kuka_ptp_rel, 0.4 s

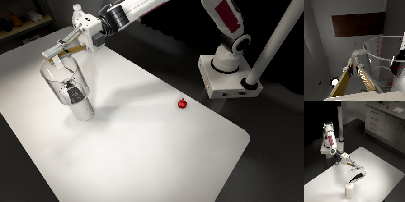R joints -16 37 73 -64 -39 139, 772 375 395, 64 77 -2, 10 -11 -99, 7. Camera 500 797 691, -2 -63 -78, -100 5 -1

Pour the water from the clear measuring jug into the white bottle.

PTP_REL {A1 0.61, A2 0.38, A3 -0.66, A4 0.01, A5 -0.78, A6 1.73}
GRIP(0.0)
